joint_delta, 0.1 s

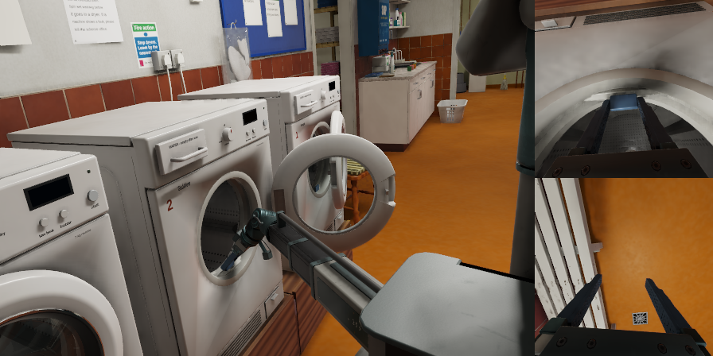R joints 0 153 189 0 -90 0, 793 -170 608, 0 0 -100, 0 100 0, 80. L joints 63 104 118 -28 -58 45, 300 881 667, -13 65 -75, -98 -19 1, 49. Torso joints 358. Camera -489 -33 1344, 71 63 -31, 64 -76 -10

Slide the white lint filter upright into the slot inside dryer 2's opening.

L498499499490506507490 T482
